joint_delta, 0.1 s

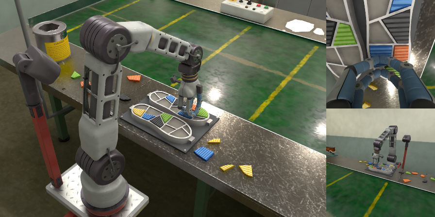R joints 10 4 119 -8 57 -4, 718 -98 52, -1 -12 -99, 100 -2 -1, 0, tips 18 -8 143, 18 3 143, -18 6 144, -18 -5 144. Torso joints 205. Camera -170 -614 879, 63 46 -62, 60 -80 2

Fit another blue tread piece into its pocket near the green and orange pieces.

R511492490495511481504t500492502i500510501m500507500r500493500
